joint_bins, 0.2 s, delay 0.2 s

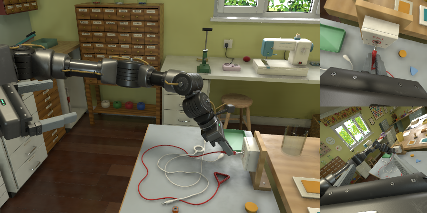R joints 78 36 -53 143 -45 -33 -46, 442 2 1231, 46 89 -8, 82 -45 -34, 110. L joints 80 29 -73 47 -57 -29 -75, 803 380 933, 58 13 -81, 21 -98 0, 11. Torso joints 723. Camera 826 -407 1468, -30 85 -44, 94 34 0

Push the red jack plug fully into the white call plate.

128 128 128 128 128 128 128 255 129 125 127 120 130 131 124 0 128
